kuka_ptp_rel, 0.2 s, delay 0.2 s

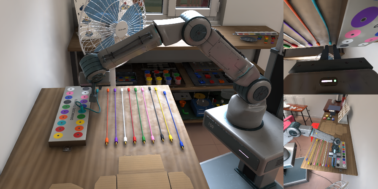R joints 11 43 -3 72 -44 75 -69, 618 -283 31, -22 -67 -71, 95 -31 0, 15. Torso joints 305. Camera 869 646 545, -38 -78 -50, -90 43 2

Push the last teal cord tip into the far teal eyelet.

PTP_REL {A1 -0.11, A2 -0.09, A3 -0.06, A4 0.72, A5 -0.07, A6 -0.42, A7 0.48}
